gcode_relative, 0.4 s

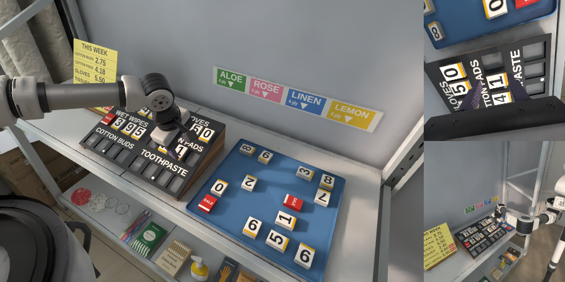R 683 176 94, 30 0 -95, -95 3 -30, 54. Base. Camera 277 -149 567, 66 36 -66, 50 -87 2

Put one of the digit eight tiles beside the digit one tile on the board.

G91 G1 X33.5 Y-90.2 Z14.9 A-0.2 B3.8 C0.5 S54.0
